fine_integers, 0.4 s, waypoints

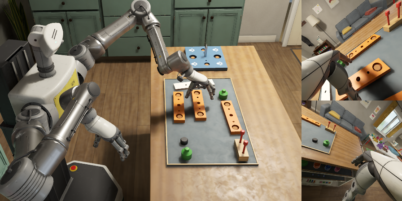R 378 -219 196, 0 0 -100, 98 -21 0, 104, tips 9 -10 133, 25 112 135, 7 113 135, -11 113 131. L 658 300 68, 2 0 -100, -98 -21 -2, 104, tips 9 10 133, 26 -113 135, 7 -113 135, -11 -44 71. Base. Camera 699 -944 1052, -17 75 -63, 98 21 -2
37841,-21888,19566,-24412,-19752,45,10370,876,-1001,13306,2489,11228,13491,652,11270,13533,-1136,11311,13134,65844,29988,6820,-24303,19691,-243,10370,875,1011,13299,2567,-11259,13452,716,-11272,13490,-1088,-4353,7096,0,0,0

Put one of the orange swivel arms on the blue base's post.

37846,-21883,19565,-24414,-19751,53,10370,877,-993,13308,2491,11221,13493,655,11266,13535,-1140,11305,13136,65789,29991,5656,-24241,19817,-102,7946,1129,-475,13389,2559,-9665,13546,710,-9692,13561,-1088,-4343,7093,-1,2,-1
